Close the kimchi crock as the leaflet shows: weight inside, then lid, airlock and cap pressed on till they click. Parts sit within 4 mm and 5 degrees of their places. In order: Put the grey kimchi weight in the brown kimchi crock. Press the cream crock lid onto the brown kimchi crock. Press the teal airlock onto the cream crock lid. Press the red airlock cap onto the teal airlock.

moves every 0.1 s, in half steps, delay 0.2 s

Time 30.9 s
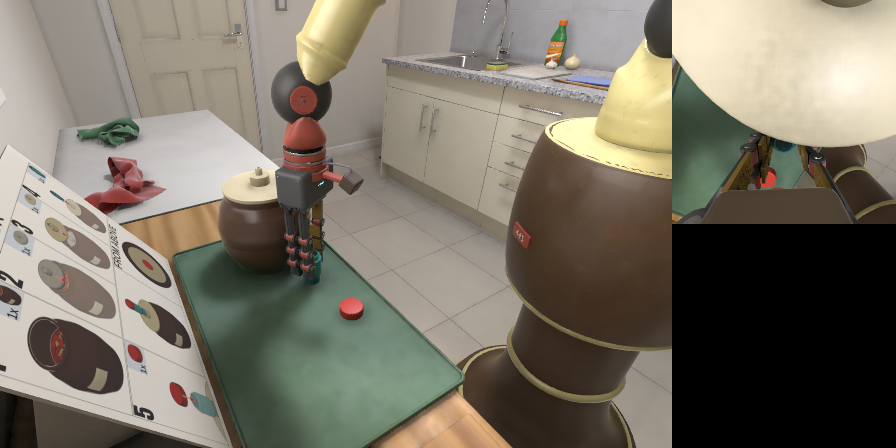C532 R487597376500600500548500588034e550444386

hold
hold
hold
R502472500
R504444499
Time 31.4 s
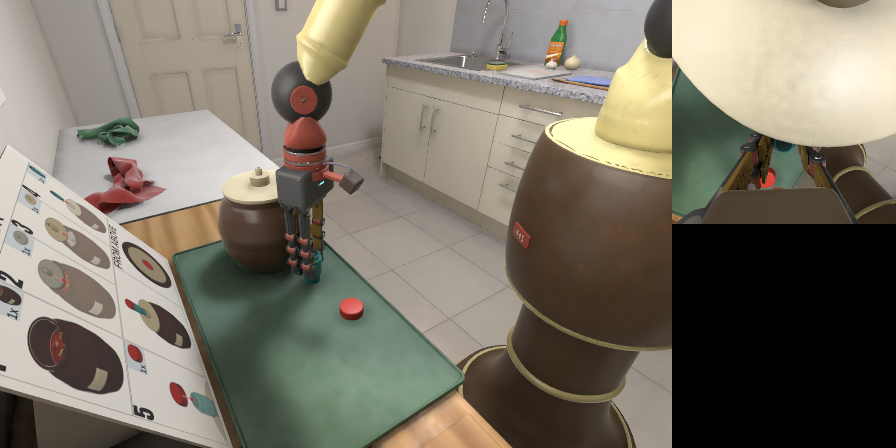C532 R487597376500600500548500588034e550444386

R505416497
R510404498
R504396499
R501396504
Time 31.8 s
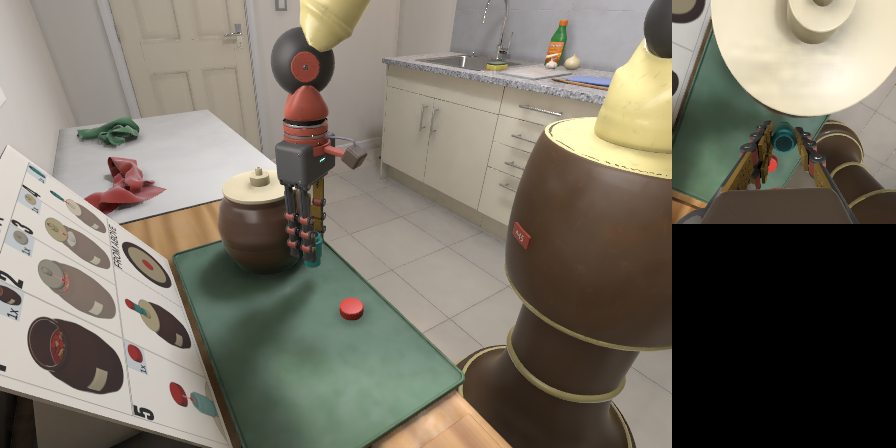C532 R487585375499600500548501588034e555437386

R490398511
R482400517
R470406528
R458414538
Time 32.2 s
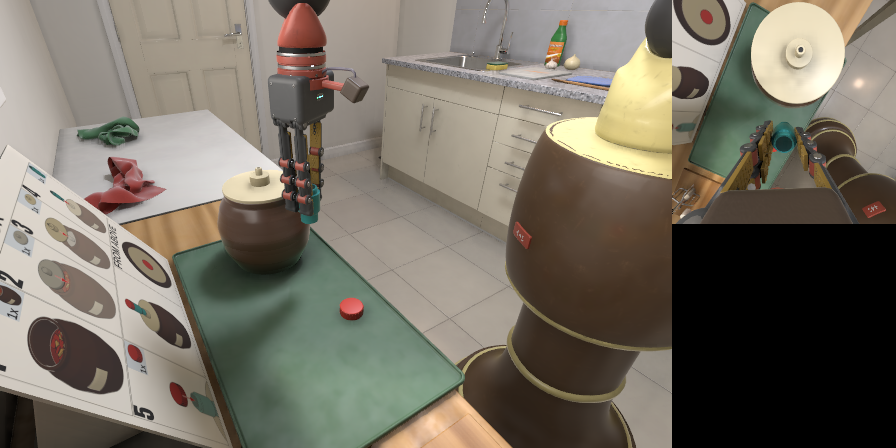C532 R486561376499600500548501588034e566424389

R446432549
R438450557
R436472557
R443490552
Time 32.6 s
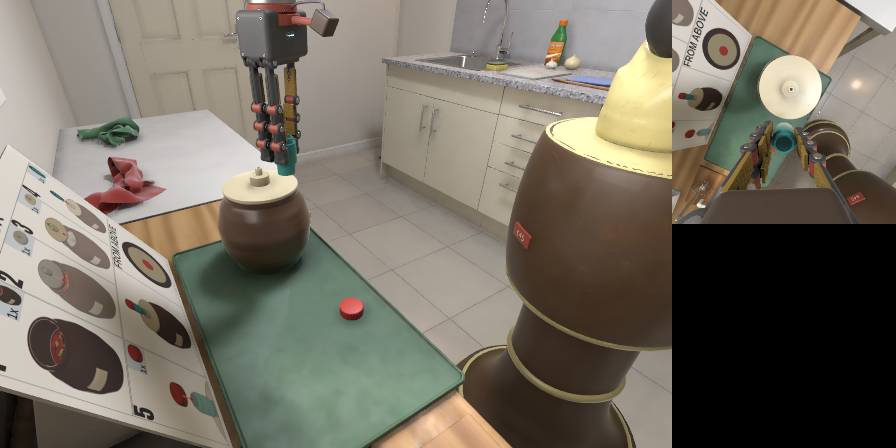C532 R476547384500600499548500588034e566422392

R462502537
R479502522
R493500512
R498498507
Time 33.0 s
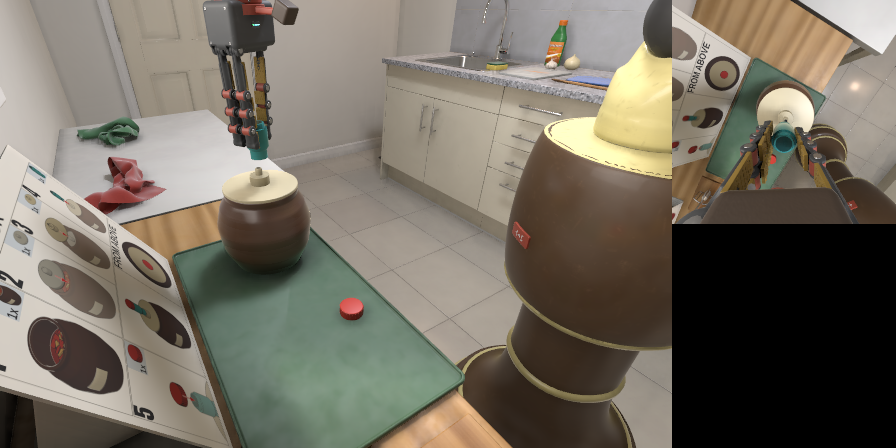C532 R465546394501600500548500588034e558427397

hold
R500498502
hold
hold
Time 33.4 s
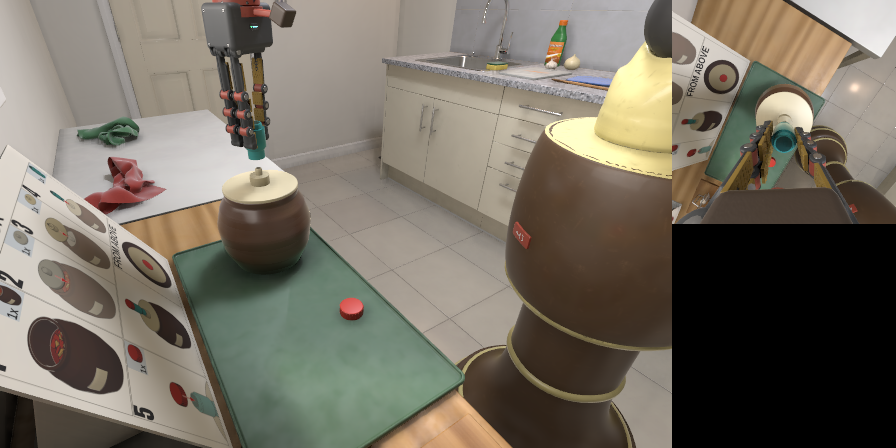C532 R464546395500600500548500588034e558428397

R502506501
R502518501
R504524501
R502524501
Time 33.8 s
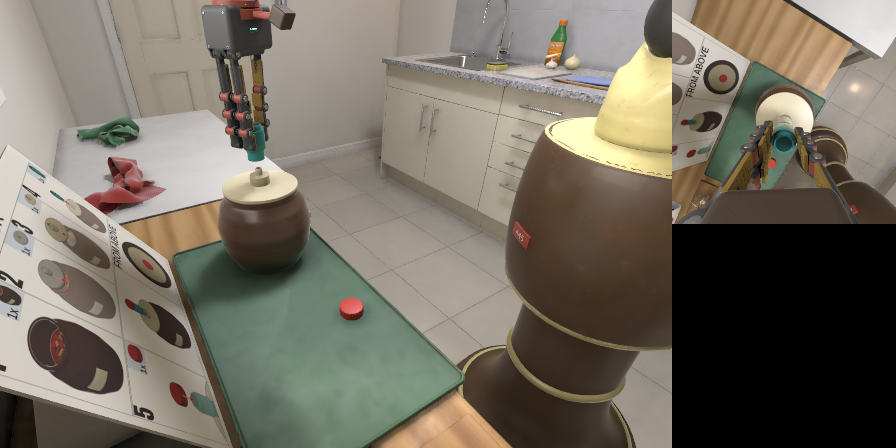C532 R464547395500600500548500588034e558428397

R503522503
R503518503
R502510501
hold
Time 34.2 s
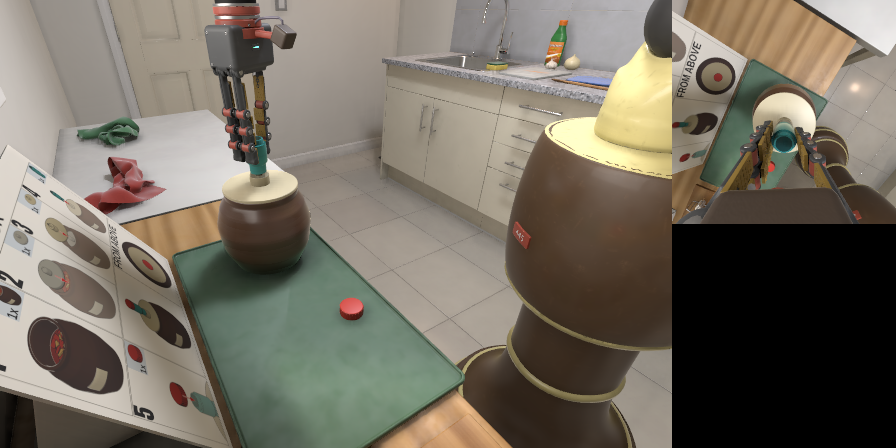C532 R464554395500600500548500588034e555431397

hold
R502506501
R502510501
R502516501
R502520501
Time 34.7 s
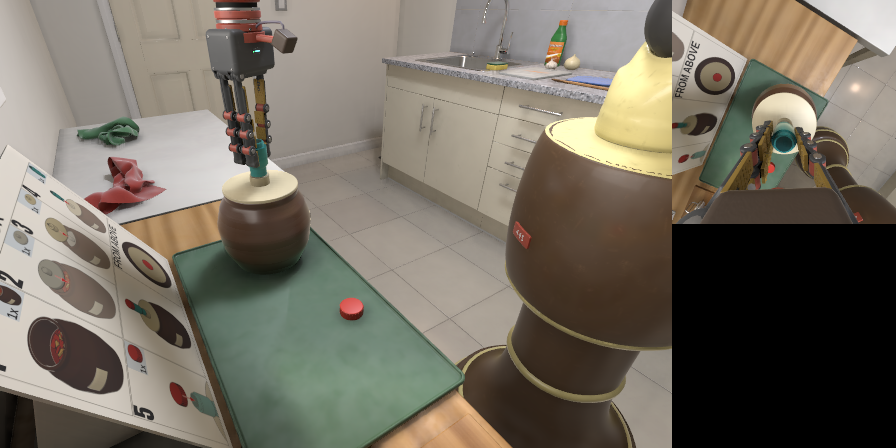C532 R464554395500600500548500588034e555431397

hold
hold
R502506500
R502494500
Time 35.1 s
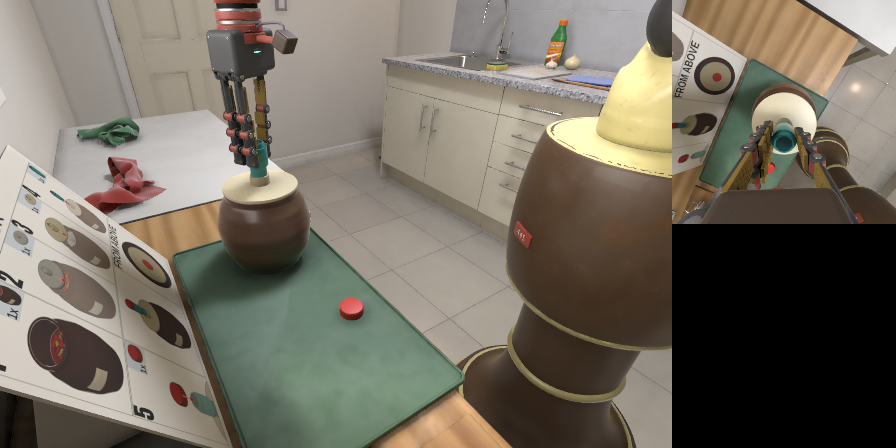C532 R464554395500600500548500588034e554432397

R502490501
hold
hold
R502490500500500500521
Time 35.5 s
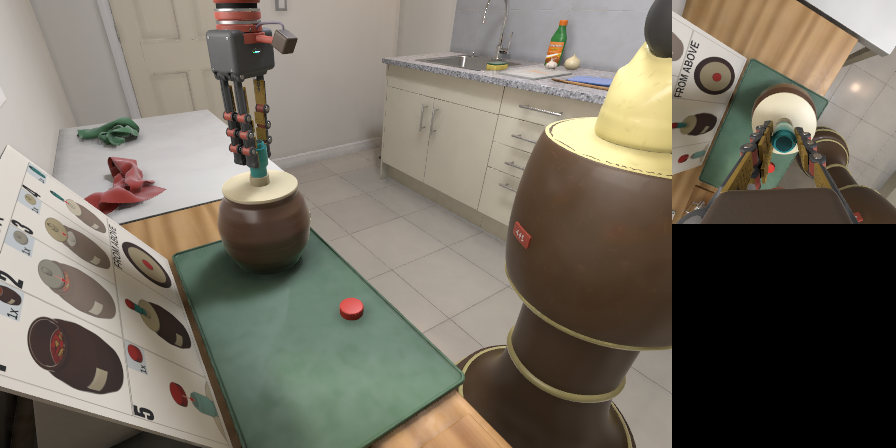C532 R464554395500600500548500588034e555431397

hold
hold
hold
R502498501
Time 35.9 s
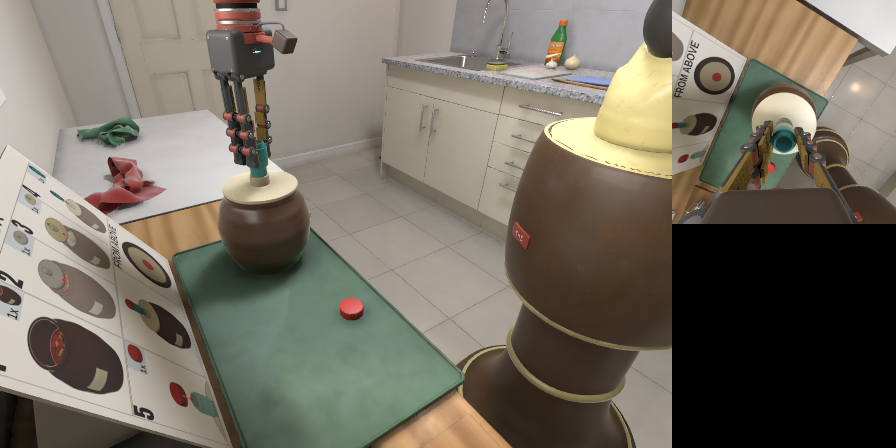C532 R464554395500600500548500588035e555431397

hold
hold
hold
hold
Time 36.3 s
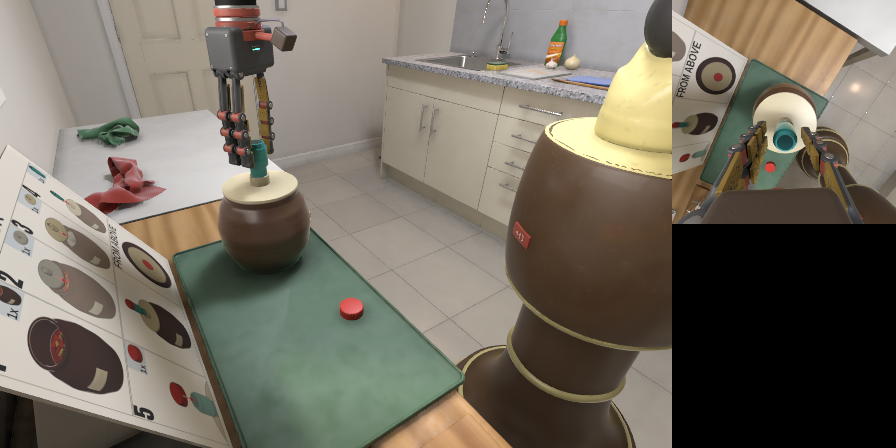C532 R464553394500600500548500588055e555431397

hold
R502470501
R506444499
R522432482
R543450464
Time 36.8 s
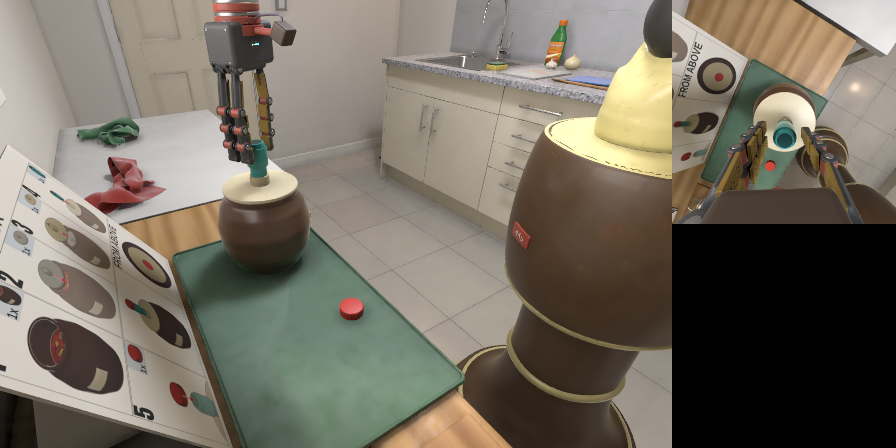C532 R464550394500600500548500588055e556430397

R553494449
R560540444
R558570444
R553574447500500500500
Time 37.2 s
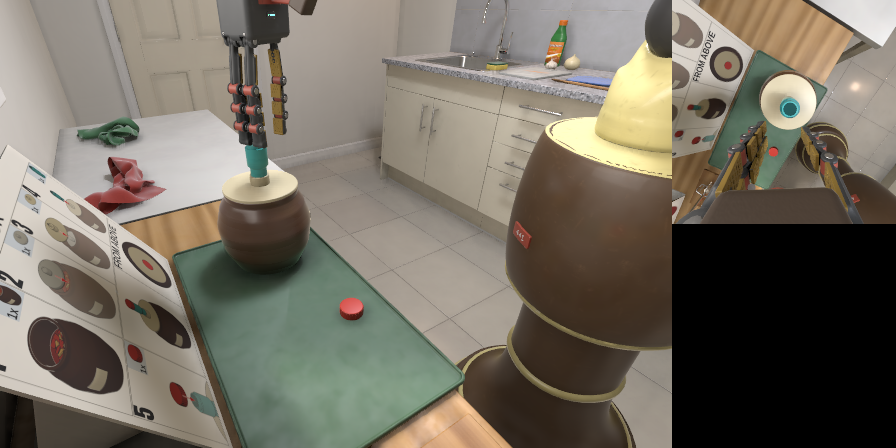C532 R475546384500600500548500588055e565423392

R552576452
R552578454
R552580454
R550580454
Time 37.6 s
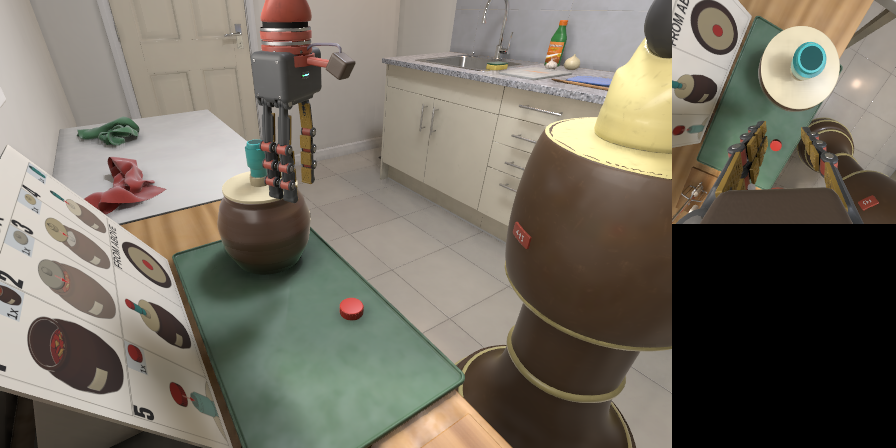C532 R484561374500600501548499588055e565424388

R548580455
R550578454
R547570457
R544560460
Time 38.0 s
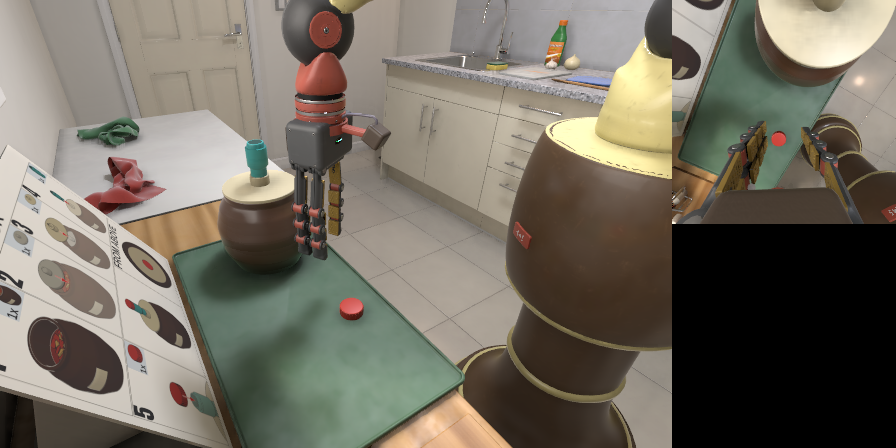C532 R495579364500600501548499588055e562430381

R536542470
R522520482
R512506491
R507502496
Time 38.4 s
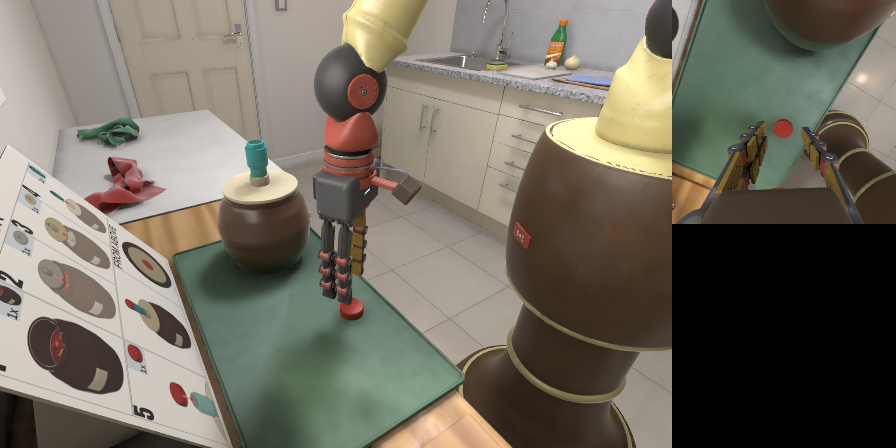C532 R503592355500600501548499588055e560436374

hold
hold
hold
R502496501
R502498501
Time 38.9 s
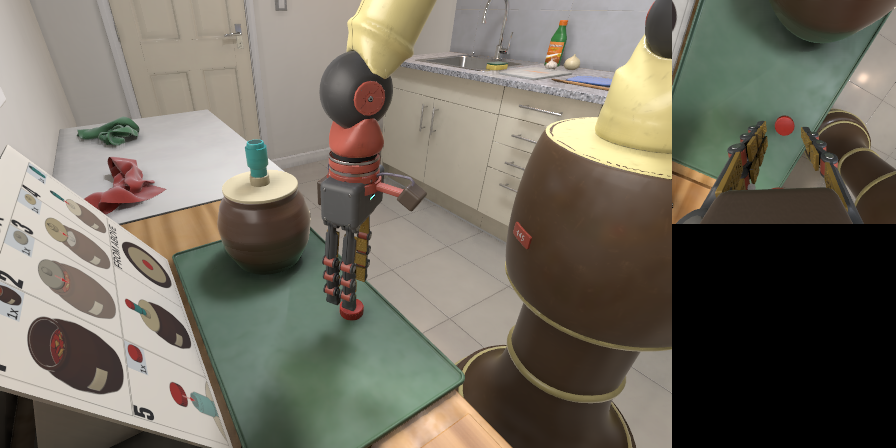C532 R504592355500600500548500588055e560437374

R501510504
R501524504
R501534504
R501534504
R503526503
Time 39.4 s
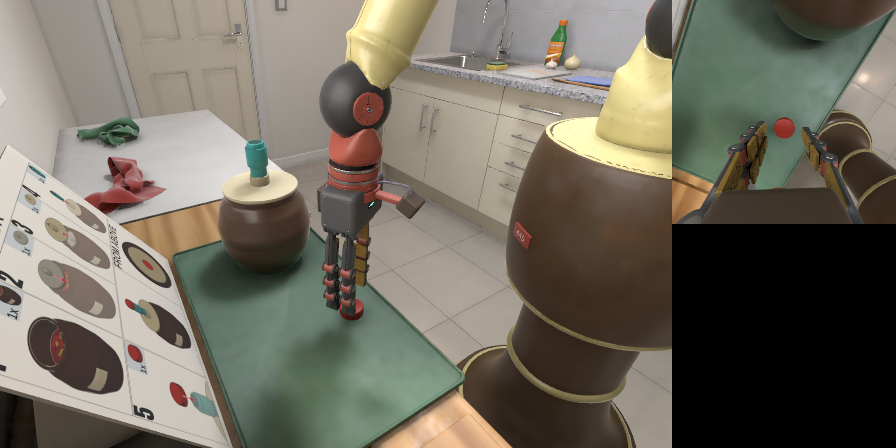C532 R504596355500600500548500588055e559439374

R502520501
hold
R502500501
hold
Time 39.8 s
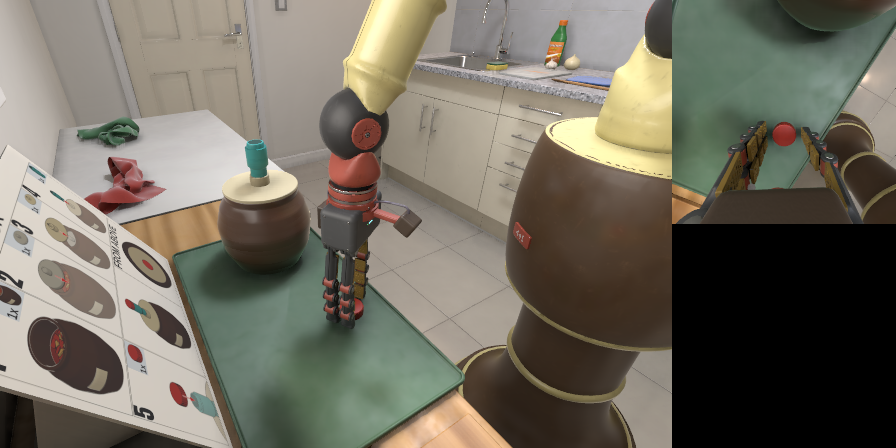C532 R504603355500600500548500588055e555443372

R503498503500500500473
hold
hold
hold
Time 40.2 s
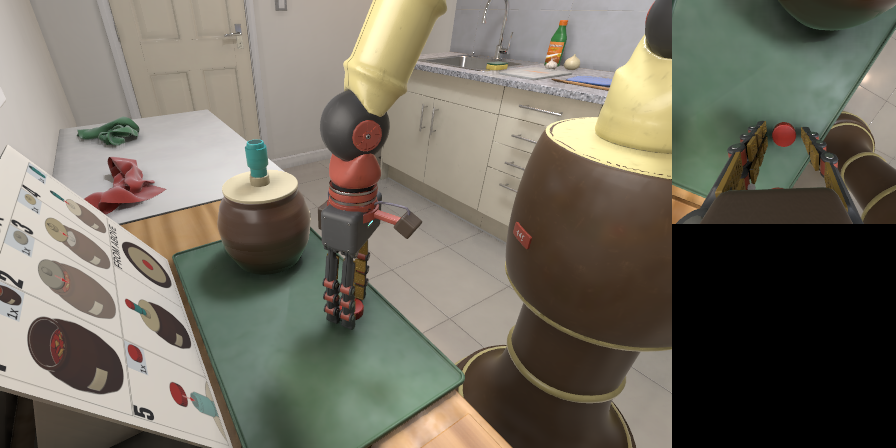C532 R504603355500600500548500588054e555444373

R502496501
hold
hold
hold
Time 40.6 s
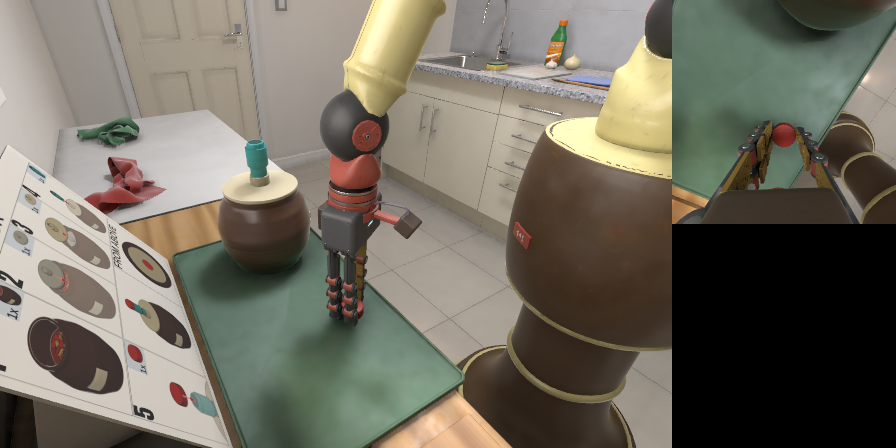C532 R504603355500600500548500588037e555443373

hold
hold
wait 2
R499470502
R496440507
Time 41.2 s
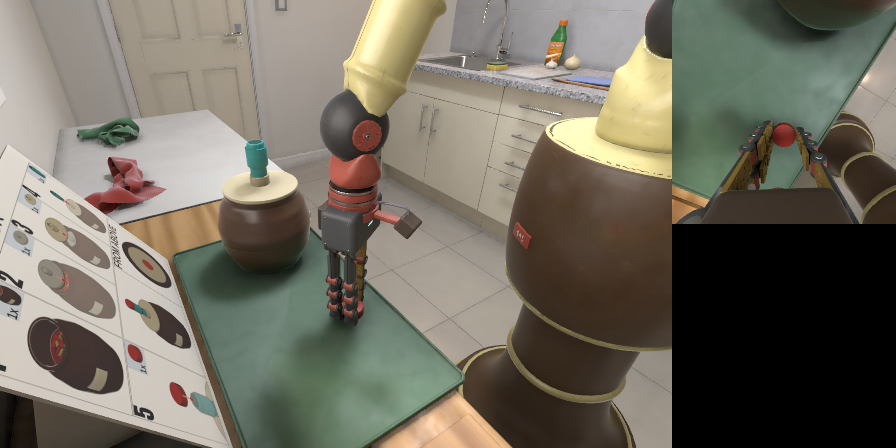C532 R504603355500600500548500588036e555443372

R484414518
R475406531
R464404538
R461406541
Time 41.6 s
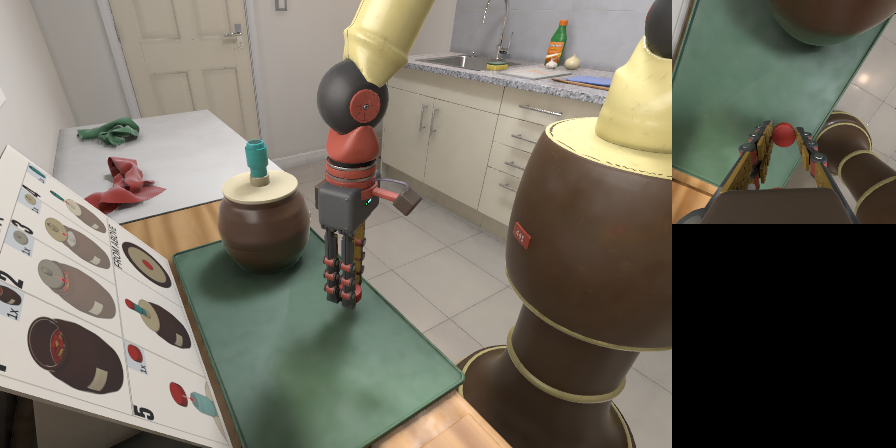C532 R502592357499600500548500588036e560437375

R457406542
R456408546
R457410548
R453412549
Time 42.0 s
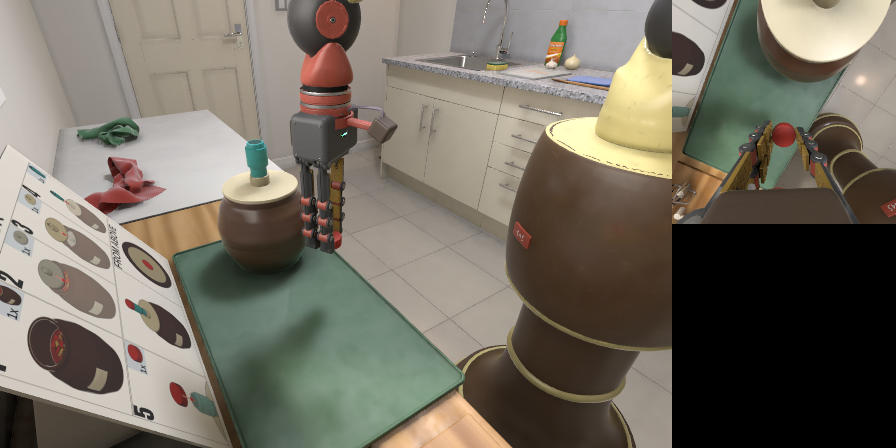C532 R493570366500600500548500588036e566426384

R451416552
R450420554
R446424557
R443430560
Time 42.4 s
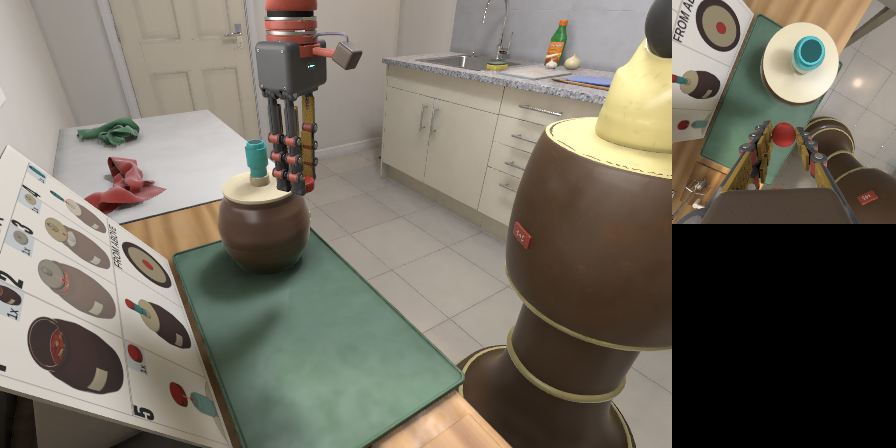C532 R482552377500600500548500588036e567422390

R443448562
R447468559
R459488543
R478500526
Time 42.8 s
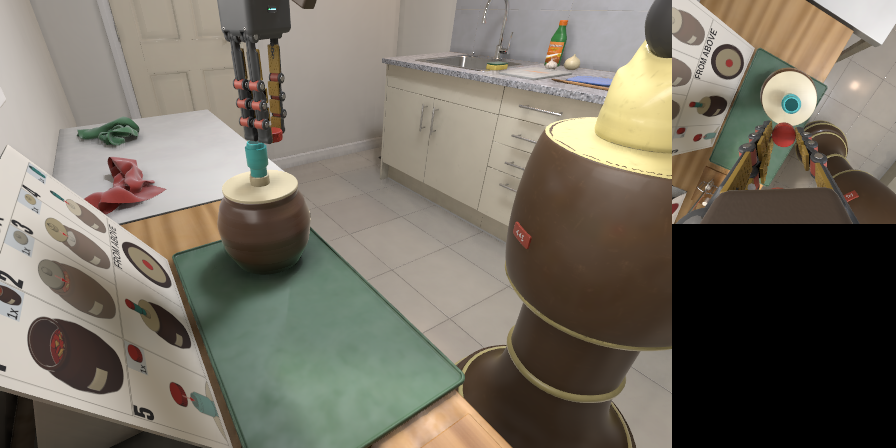C532 R471540388500600500548500588036e564422394

R491504515
R498500507
hold
hold
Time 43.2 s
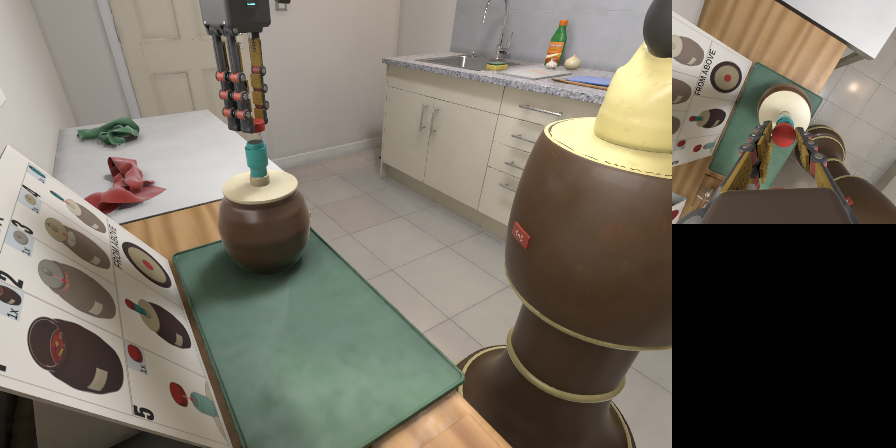C532 R464540394500600500548500588036e560425397

hold
R501508504
R503516503
R503522503
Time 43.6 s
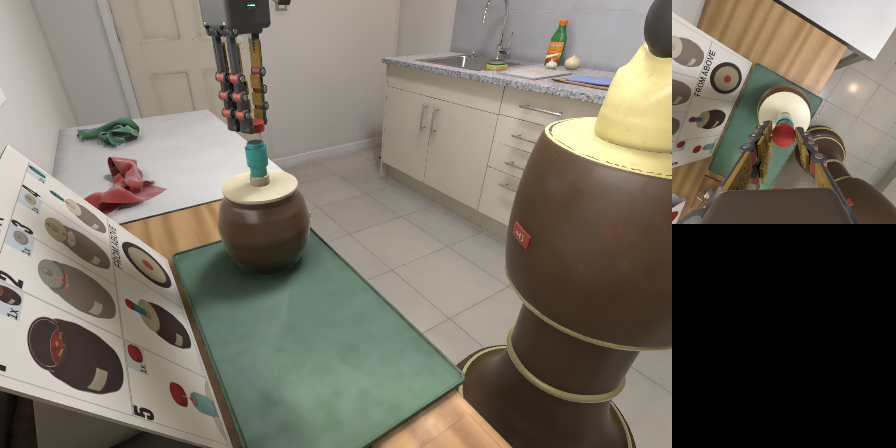C532 R464540394500600500548500588036e560425397

R503520503
R503518503
R502514501
R502508501
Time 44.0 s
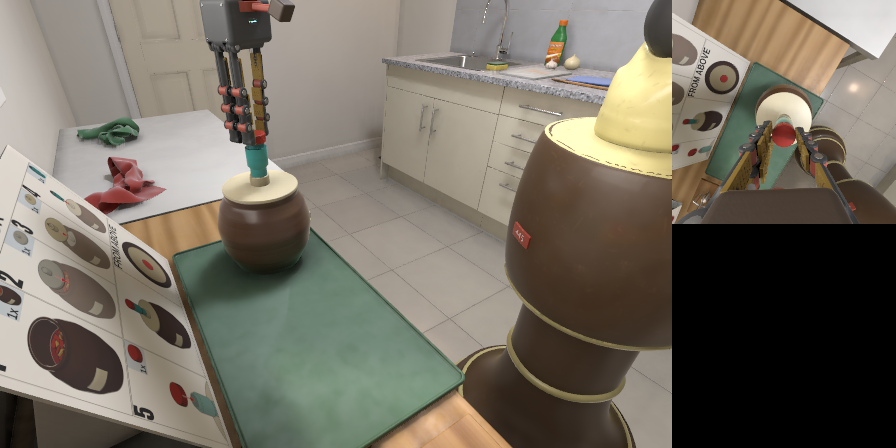C532 R464546395500600500548500588036e558428397

hold
hold
R500504502
R502506501
R502510501
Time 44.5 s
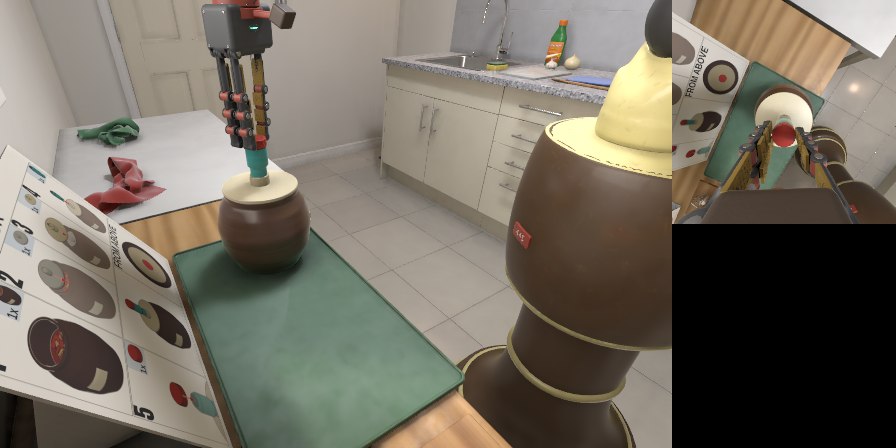C532 R464546395500600500548500588036e558428397

R502512501
hold
hold
R500502502
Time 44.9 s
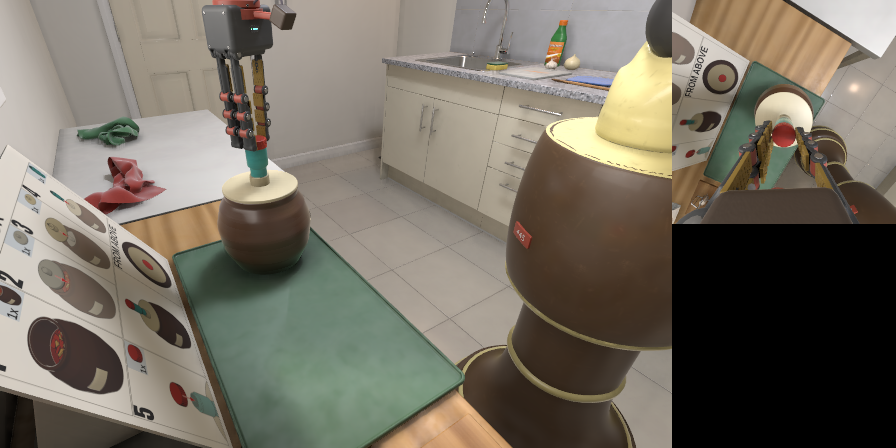C532 R464547395500600500548500588036e557428397

R500494502
R500492502
hold
hold
R500492502499500502521
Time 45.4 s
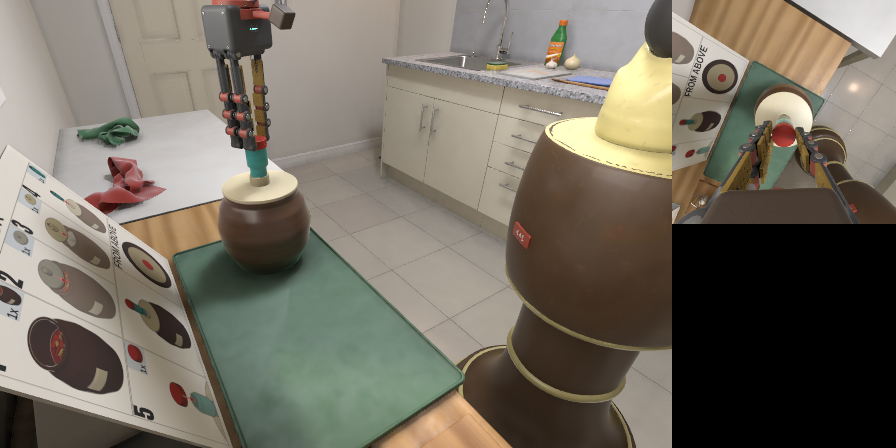C532 R464547395501600500548499588036e557428397

hold
hold
hold
hold
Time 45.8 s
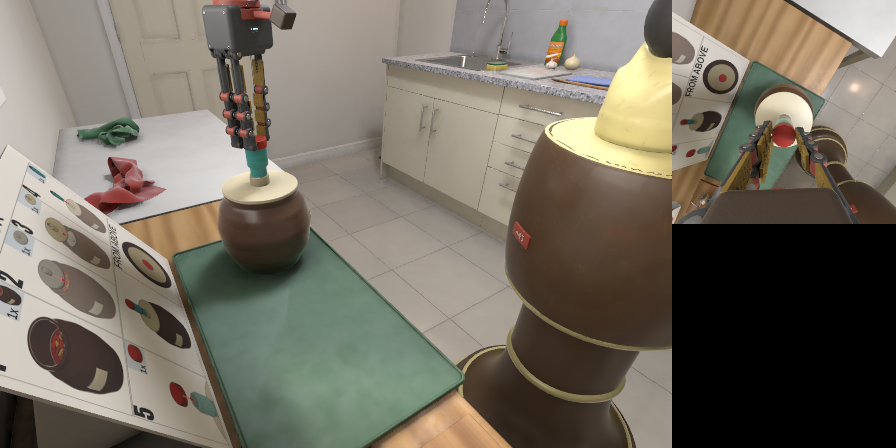C532 R465547395500600500548500588036e558428397

hold
hold
hold
R505496503500500500500
hold
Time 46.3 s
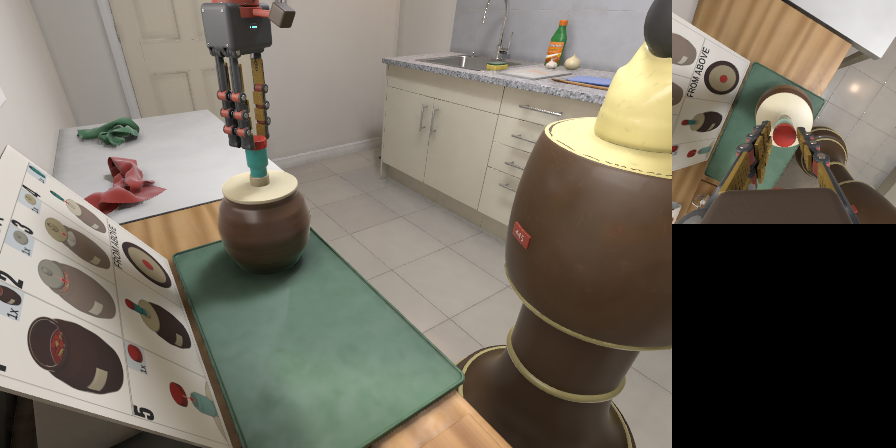C532 R464546395500600500548500588048e558428397

hold
R502498501
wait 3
R504470501
R509440502
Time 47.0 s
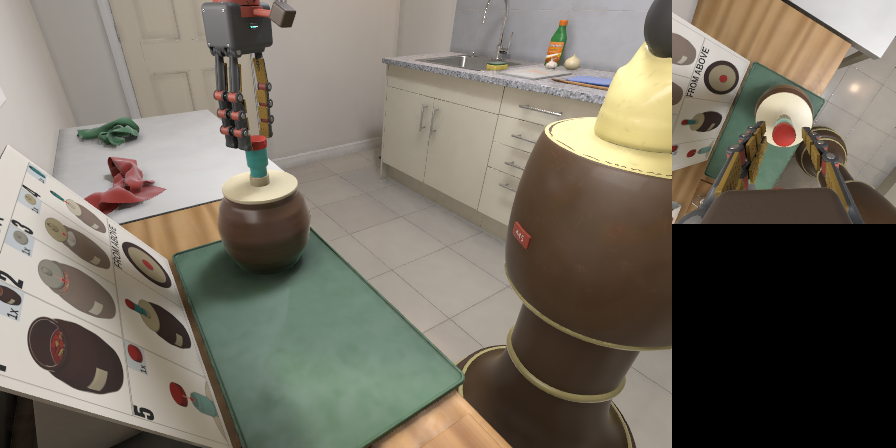C532 R464546395500600500548500588057e558428397

R525418502
R544418503
R546426503
R540446504
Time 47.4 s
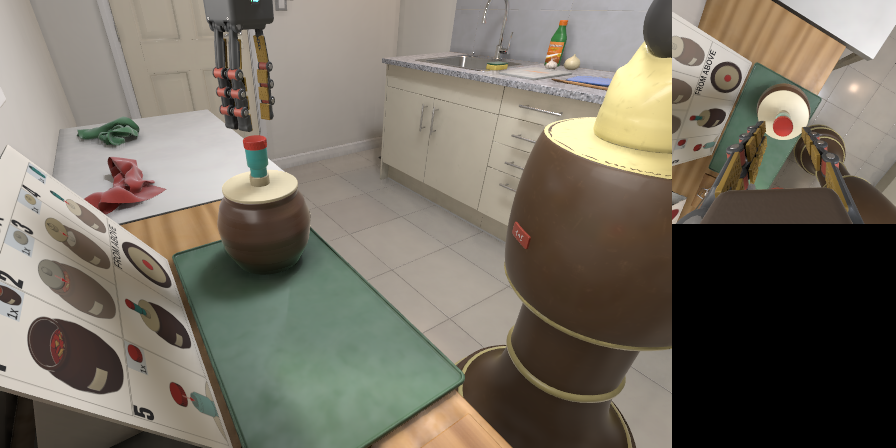C532 R467536395500600500548500588057e563423397

R523472502
hold
hold
hold
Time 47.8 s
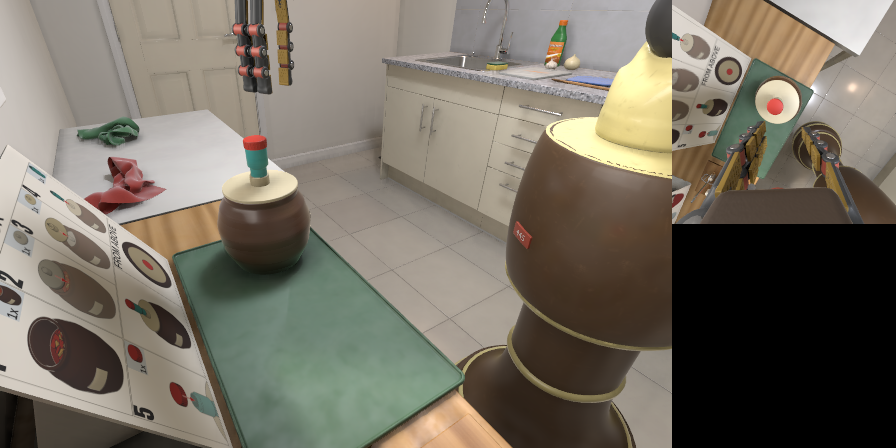C532 R475525395499600500548500588057e572416397

hold
hold
hold
hold
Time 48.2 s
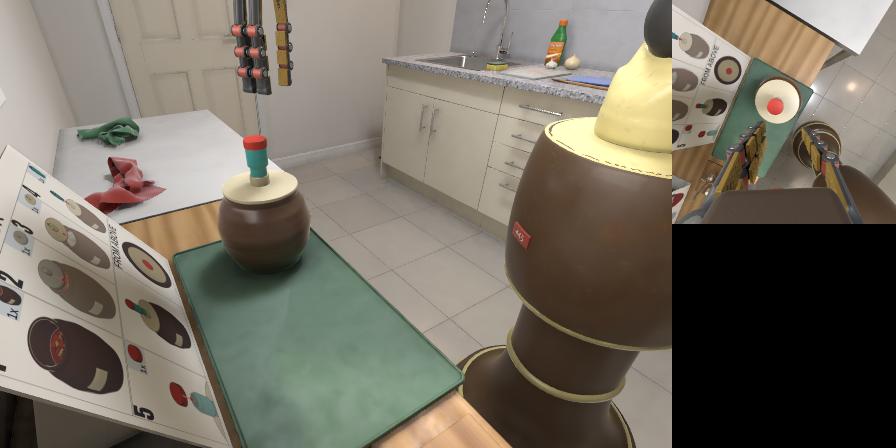C532 R474525395500600500548500588057e572416397

hold
hold
hold
hold
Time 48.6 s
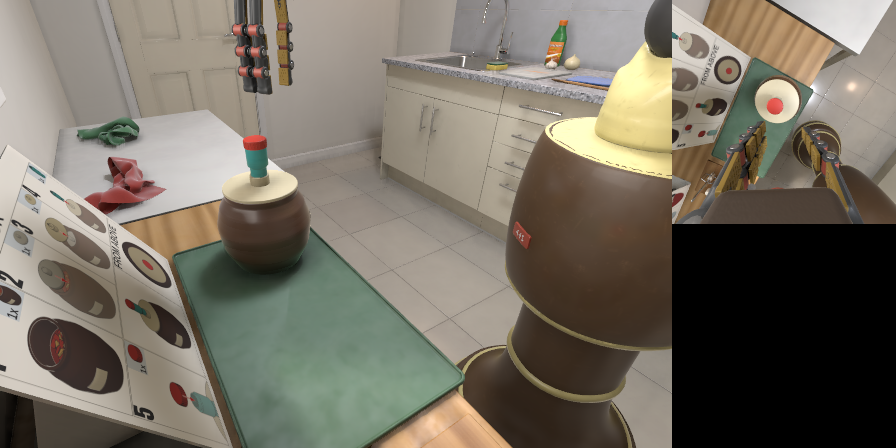C532 R474525395500600500548500588057e572416397

hold
hold
hold
hold
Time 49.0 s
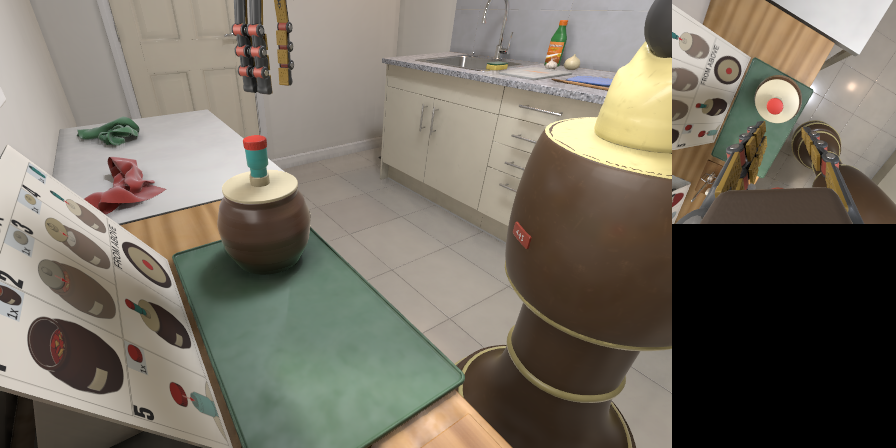C532 R474525395500600500548500588057e572416397

hold
hold
hold
hold
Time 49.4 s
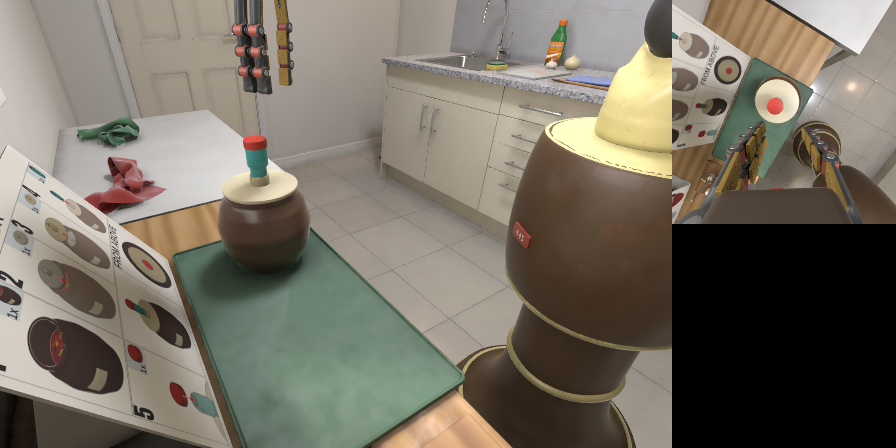C532 R474525395500600500548500588057e572416397

done
